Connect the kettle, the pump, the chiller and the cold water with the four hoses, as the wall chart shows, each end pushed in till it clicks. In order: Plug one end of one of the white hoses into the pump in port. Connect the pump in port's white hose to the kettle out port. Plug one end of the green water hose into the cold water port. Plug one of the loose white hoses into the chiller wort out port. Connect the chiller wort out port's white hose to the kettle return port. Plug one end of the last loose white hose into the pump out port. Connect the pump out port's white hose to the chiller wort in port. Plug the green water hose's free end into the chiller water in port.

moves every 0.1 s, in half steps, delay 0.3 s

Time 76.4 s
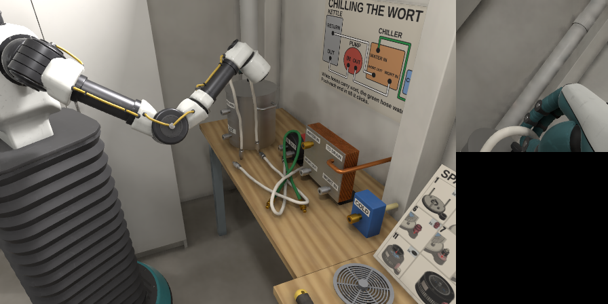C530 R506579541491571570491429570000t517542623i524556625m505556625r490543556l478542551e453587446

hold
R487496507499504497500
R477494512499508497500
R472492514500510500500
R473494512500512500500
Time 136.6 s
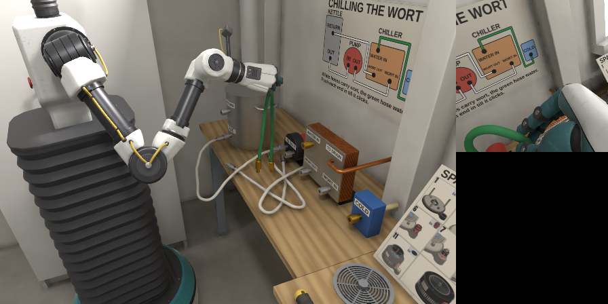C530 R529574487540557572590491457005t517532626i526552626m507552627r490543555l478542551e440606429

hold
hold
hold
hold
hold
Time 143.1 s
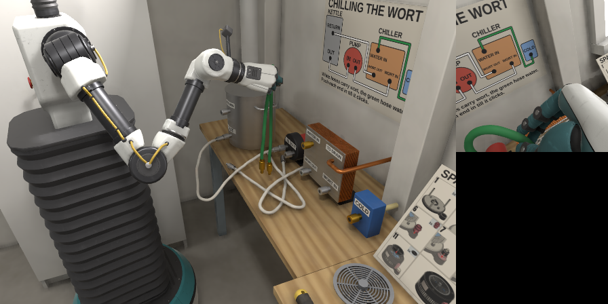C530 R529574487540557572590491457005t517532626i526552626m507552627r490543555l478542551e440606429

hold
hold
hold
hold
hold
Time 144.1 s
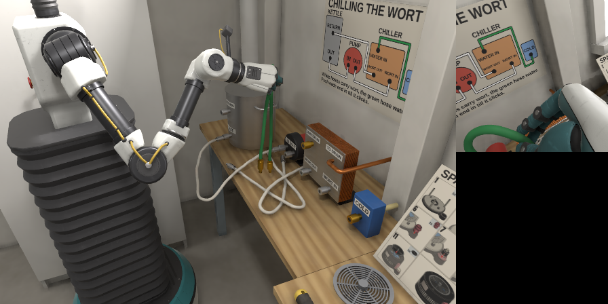C530 R529574487540557572590491457005t517532626i526552626m507552627r490543555l478542551e440606429

hold
hold
hold
hold
hold
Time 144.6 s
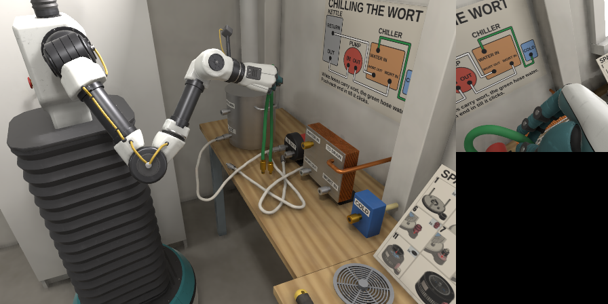C530 R529574487540557572590491457005t517532626i526552626m507552627r490543555l478542551e440606429

hold
hold
hold
hold
hold
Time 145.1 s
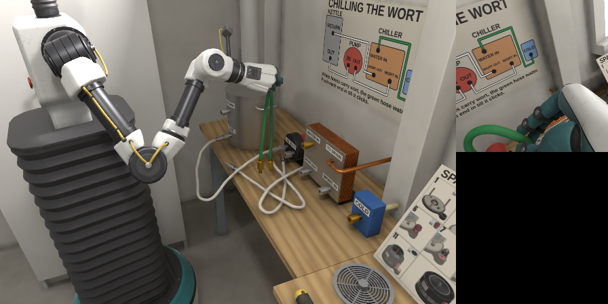C530 R529574487540557572590491457005t517532626i526552626m507552627r490543555l478542551e440606429

hold
hold
hold
hold
hold
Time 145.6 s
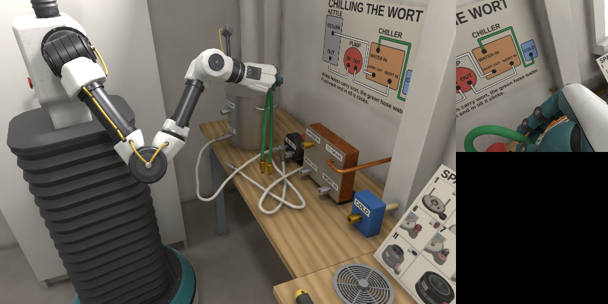C530 R529574487540557572590491457005t517532626i526552626m507552627r490543555l478542551e440606429

hold
hold
hold
hold
hold
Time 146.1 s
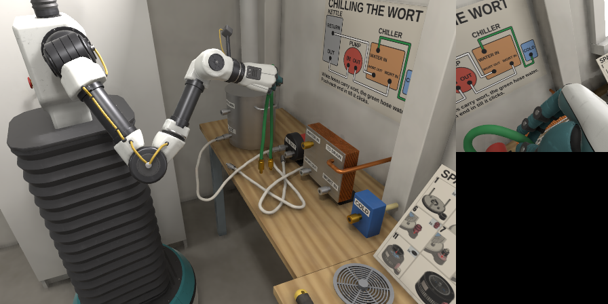C530 R529574487540557572590491457005t517532626i526552626m507552627r490543555l478542551e440606429

hold
hold
hold
hold
hold
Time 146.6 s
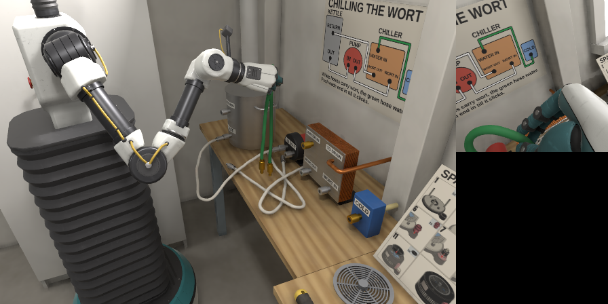C530 R529574487540557572590491457005t517532626i526552626m507552627r490543555l478542551e440606429

hold
hold
hold
hold
hold
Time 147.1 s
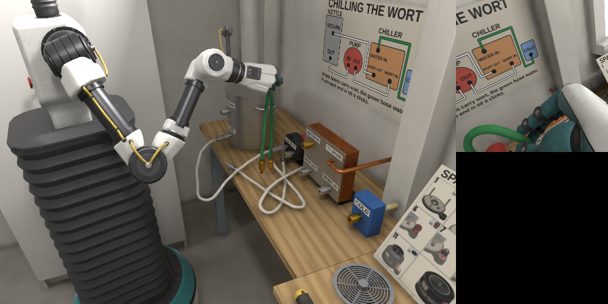C530 R529574487540557572590491457005t517532626i526552626m507552627r490543555l478542551e440606429

hold
hold
hold
hold
hold
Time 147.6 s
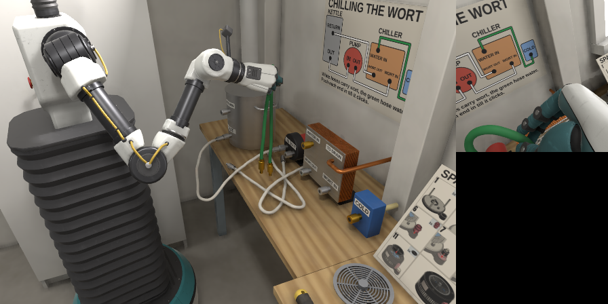C530 R529574487540557572590491457005t517532626i526552626m507552627r490543555l478542551e440606429

hold
hold
hold
hold
hold
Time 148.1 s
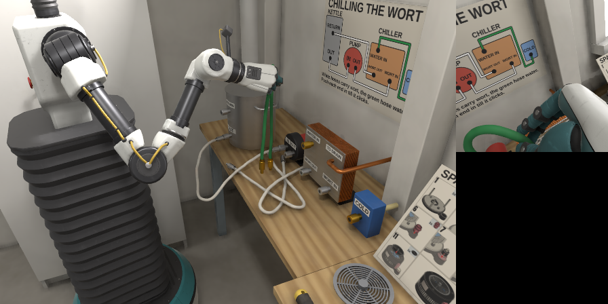C530 R529574487540557572590491457005t517532626i526552626m507552627r490543555l478542551e440606429

hold
hold
hold
hold
hold
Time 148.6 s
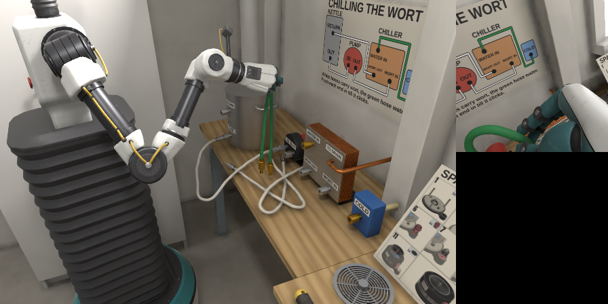C530 R529574487540557572590491457005t517532626i526552626m507552627r490543555l478542551e440606429

hold
hold
hold
hold
hold
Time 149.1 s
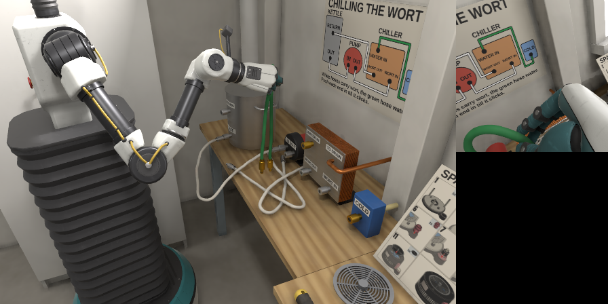C530 R529574487540557572590491457005t517532626i526552626m507552627r490543555l478542551e440606429

hold
hold
hold
hold
hold
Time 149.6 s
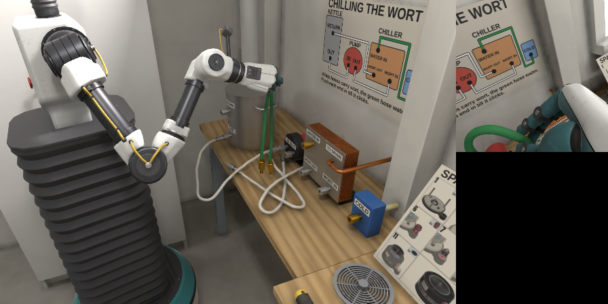C530 R529574487540557572590491457005t517532626i526552626m507552627r490543555l478542551e440606429

hold
hold
hold
hold
hold
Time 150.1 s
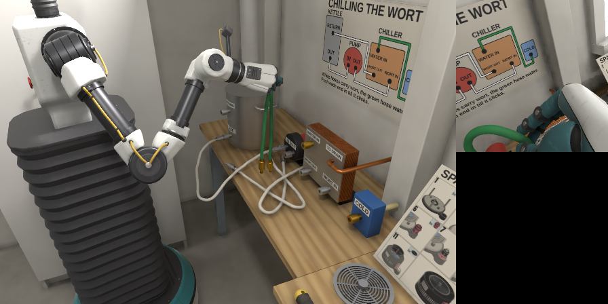C530 R529574487540557572590491457005t517532626i526552626m507552627r490543555l478542551e440606429

hold
hold
hold
hold
hold
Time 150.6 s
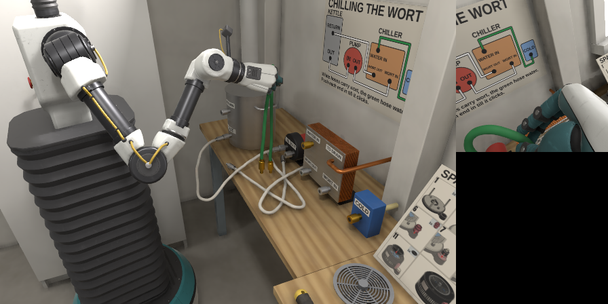C530 R529574487540557572590491457005t517532626i526552626m507552627r490543555l478542551e440606429

R498496500500502500500
R501496494498504500500
R502496488498506500500
R503494482496510497500
R506494475497512495500
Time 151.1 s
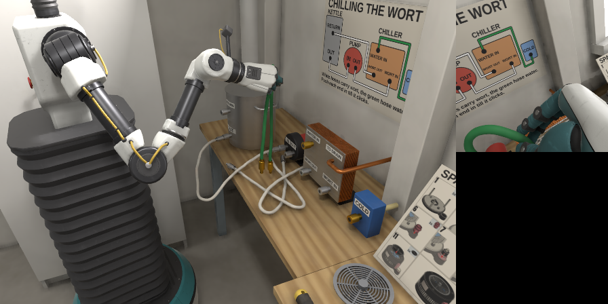C530 R529574487540557572590491457005t517532626i526552626m507552627r490543555l478542551e441606429

R509496467495516495500
R510496459493520495500
R513496453493522495500
R516494446491526495500
R518494438489530494500
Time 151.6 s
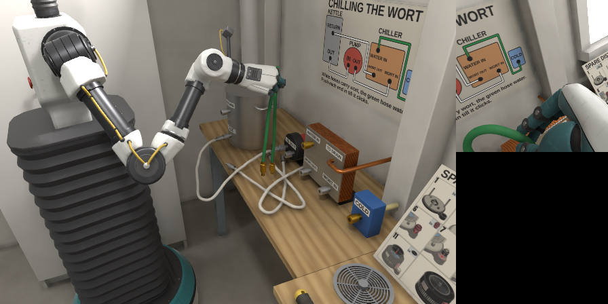C530 R532574479550558564584487447005t517532626i526552626m507552627r490543555l478542551e440605426

R521496430489534494500
R523496427487536494500
R526494423484536496500
R526494423484536496500
R525494427486536496500
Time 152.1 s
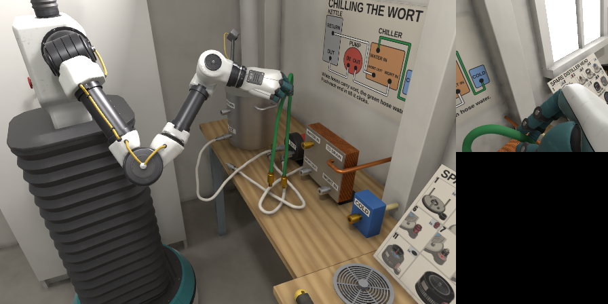C530 R538573461567560544567477429005t517532625i526552626m507552627r490543555l478542551e440602421

R522496435488534498500
R519494444488530498500
R515494452490526498500
R514496460492522499500
R512496463492518501500
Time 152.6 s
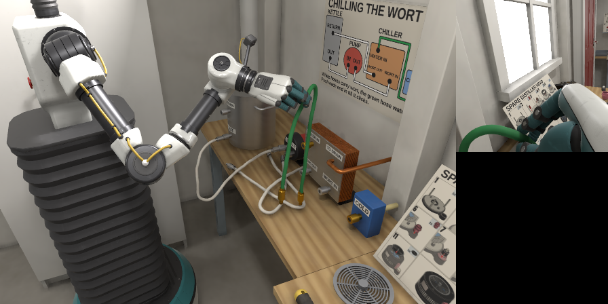C530 R545573441577562513542466416005t517532625i526552626m507552627r490543555l478542551e444600421

R509496471494514501500
R505494479496512499500
R504494486496508499500
R501496492498504500500
hold
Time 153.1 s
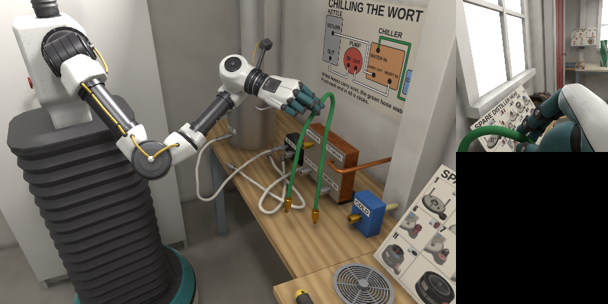C530 R549573430578563496527460412005t517532625i526552626m507552627r490543555l478542551e446599423

R498496500500502500500
hold
hold
hold
hold
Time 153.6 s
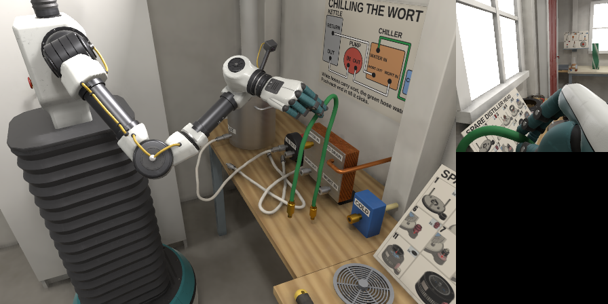C530 R550573428578562493524459412005t517532625i526552626m507552627r490543555l478542551e447599424

hold
hold
hold
hold
hold
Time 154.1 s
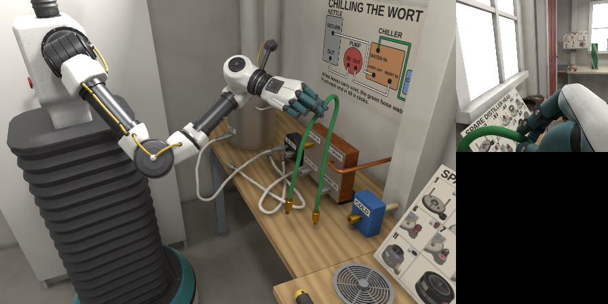C530 R550573428578562493524459412005t517532625i526552626m507552627r490543555l478542551e447599424

hold
hold
hold
hold
hold
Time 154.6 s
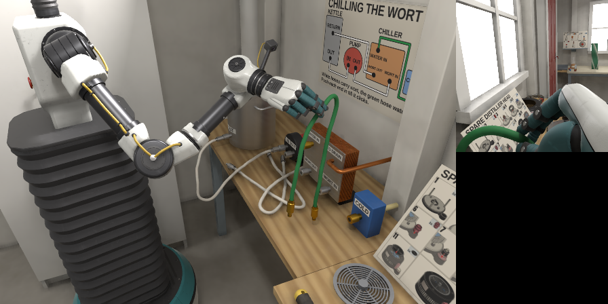C530 R550573428578562493524459412005t517532625i526552626m507552627r490543555l478542551e447599424

hold
hold
hold
hold
hold
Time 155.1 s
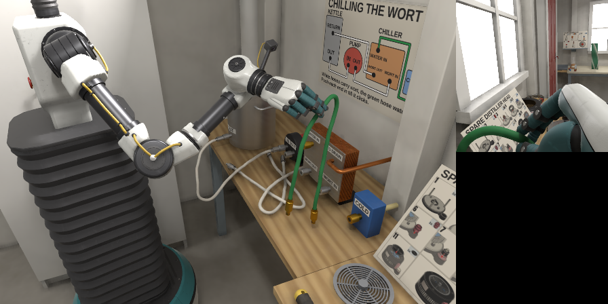C530 R550573428578562493524459412005t517532625i526552626m507552627r490543555l478542551e447599424

hold
hold
hold
hold
hold
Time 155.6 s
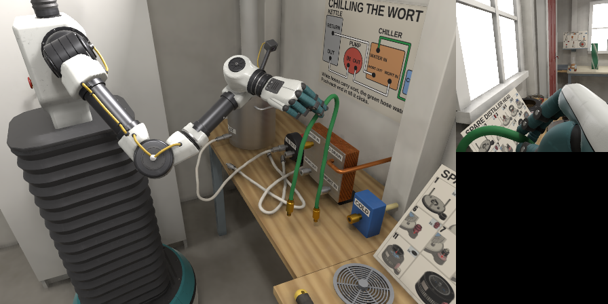C530 R550573428578562493524459412005t517532625i526552626m507552627r490543555l478542551e447599424

hold
hold
hold
hold
hold
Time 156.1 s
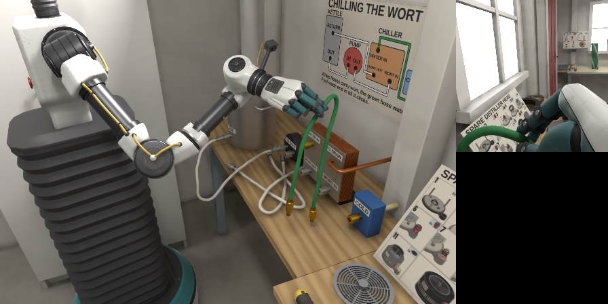C530 R550573428578562493524459412005t517532625i526552626m507552627r490543555l478542551e447599424

hold
hold
R497520508501492496500
R496546516501482494500
R493560519501478494500
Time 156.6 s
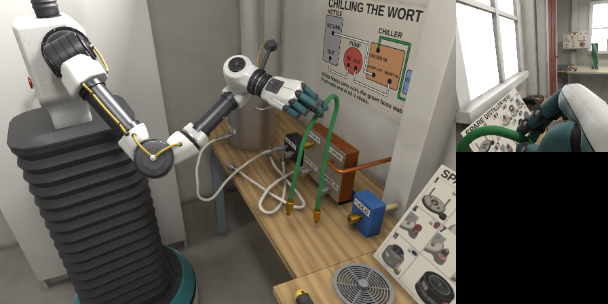C530 R550573428578562493524459412005t517532625i526552626m507552627r490543555l478542551e447599424

R493558521503478494500
R490560525503476496500
R488558528502476498500
R483554530504476503500
R481550531503476507500t503540482i492480491m497482489
